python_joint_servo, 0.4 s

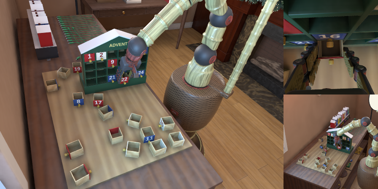R joints 13 -5 40 95 -31 57 116, 467 -219 103, -14 -40 -90, -94 35 -1, 49. Torso joints 138. Camera 1095 444 778, -58 -48 -65, -70 70 11
arm.servo_j([0.224, -0.090, 0.701, 1.662, -0.534, 0.990, 2.027])
arm.gripper.move(0.049)
torso.move(0.138)

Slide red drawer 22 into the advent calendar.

arm.servo_j([0.224, -0.089, 0.701, 1.662, -0.533, 0.990, 2.027])
arm.gripper.move(0.059)
